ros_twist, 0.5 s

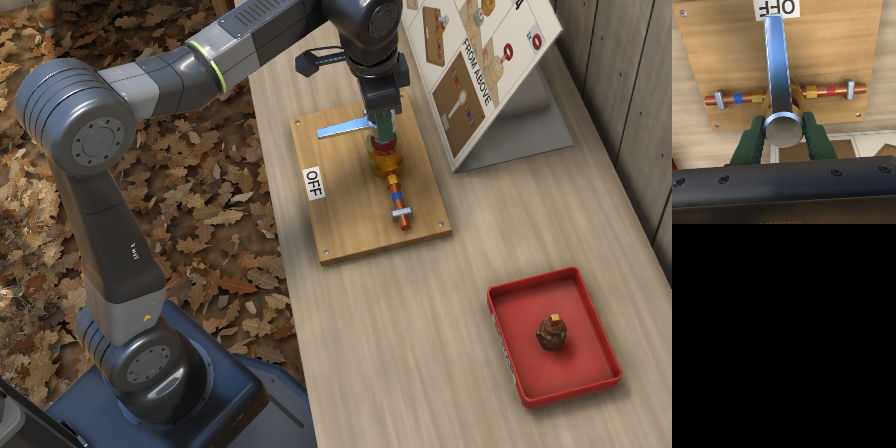R 518 -116 128, 0 0 -100, 58 82 0, 39. Base. Camera 3 -698 1090, 30 45 -84, 68 -72 -14

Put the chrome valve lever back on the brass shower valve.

twist: {linear: {x: 0.000, y: 0.001, z: -0.020}, angular: {x: 0.00, y: 0.00, z: 0.00}}
gripper: {position: 0.029}
cmd_vel: {linear: {x: 0.000, y: 0.000}, angular: {z: 0.000}}
